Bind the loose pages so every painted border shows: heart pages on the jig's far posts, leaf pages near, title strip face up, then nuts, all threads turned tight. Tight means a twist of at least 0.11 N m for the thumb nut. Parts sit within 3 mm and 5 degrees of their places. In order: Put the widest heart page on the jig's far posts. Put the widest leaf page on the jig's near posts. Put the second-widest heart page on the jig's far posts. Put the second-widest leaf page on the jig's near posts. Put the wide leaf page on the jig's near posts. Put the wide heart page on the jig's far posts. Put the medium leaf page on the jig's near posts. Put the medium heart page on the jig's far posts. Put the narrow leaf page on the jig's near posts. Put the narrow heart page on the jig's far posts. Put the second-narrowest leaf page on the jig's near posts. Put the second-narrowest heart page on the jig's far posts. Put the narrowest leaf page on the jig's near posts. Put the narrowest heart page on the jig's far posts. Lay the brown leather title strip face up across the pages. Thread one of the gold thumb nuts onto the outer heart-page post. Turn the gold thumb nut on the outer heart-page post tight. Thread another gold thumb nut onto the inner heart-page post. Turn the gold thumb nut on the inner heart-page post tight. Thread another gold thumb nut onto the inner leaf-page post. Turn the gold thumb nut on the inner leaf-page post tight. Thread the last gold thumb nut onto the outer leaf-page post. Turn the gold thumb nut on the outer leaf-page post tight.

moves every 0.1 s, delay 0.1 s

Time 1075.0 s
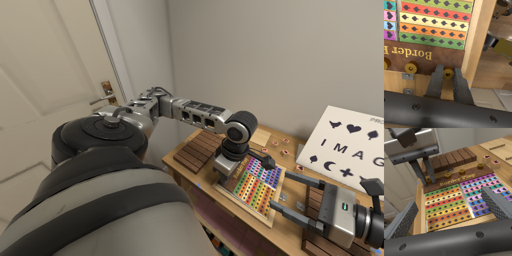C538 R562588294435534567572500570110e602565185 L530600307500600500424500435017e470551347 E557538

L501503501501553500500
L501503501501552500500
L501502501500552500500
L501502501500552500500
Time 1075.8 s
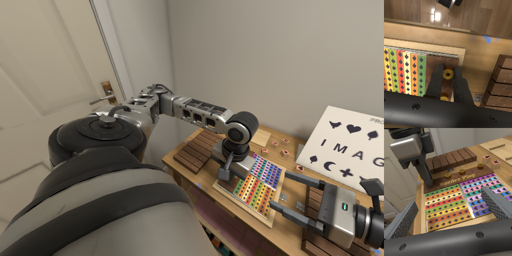C538 R562588294435534567572500570110e602565185 L529600307500600500435500576017e471548348 E557538

L501502501500552500500
L501502501500553500500e501494501
L501502501500553500500
L501502500500548500500
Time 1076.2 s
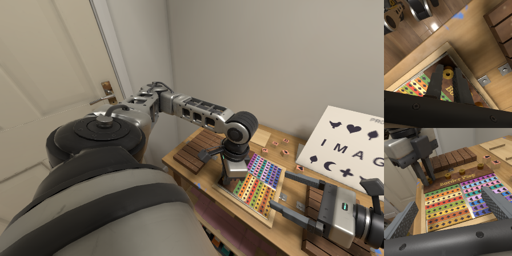C538 R562588294435534567572500570110e602565185 L529600307500600500508500600017e470546348 E557538

L501502500500530500500
hold
hold
L501502500499501500500
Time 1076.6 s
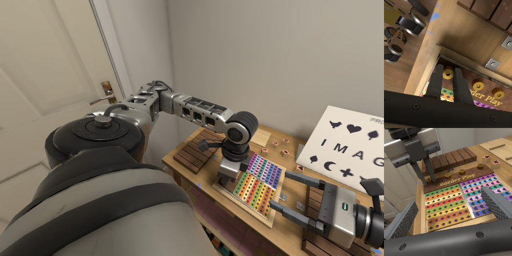C538 R562588294435534567572500570110e602565185 L529600307500600500543500590017e471546348 E557538

hold
hold
L501502500500500500510
L501502500500500500508
